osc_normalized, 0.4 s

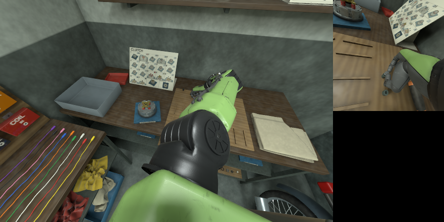R 123 -721 38, -2 15 -99, 96 -28 -6, 0, tips 18 34 107, 19 56 108, 7 44 68, -10 42 60. Base. Head -66 52. Camera 80 -69 673, 25 -56 -79, -91 -41 0

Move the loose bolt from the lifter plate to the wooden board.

[0.003, 0.001, -0.028, -0.004, 0.000, -0.026, 1.00, 0.000, 0.000, 0.000, 0.000, 0.000, 0.000, 0.000, 0.000, 0.000, 0.000, 0.000, 0.000, 0.000, 0.000, 0.000, 0.000, 0.000]
